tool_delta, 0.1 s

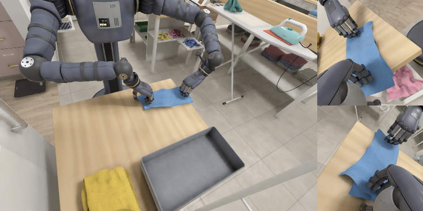R -22 570 495, -12 99 -3, 95 12 29, 34, tips 15 22 124, 21 71 125, 4 72 125, -13 72 121, -27 73 110. L 231 572 586, 6 100 3, 89 -7 44, 40, tips 15 -19 124, 21 -74 125, 4 -75 125, -13 -75 121, -28 -76 109. Base. Camera 1389, 9 77 63, 99 -12 0

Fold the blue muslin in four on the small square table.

R494501500500499495499t500500500i500500500m500499500r500500500l500500500 L499500501500500500501t500500500i500499500m500500500r500500500l500500500 B500500500
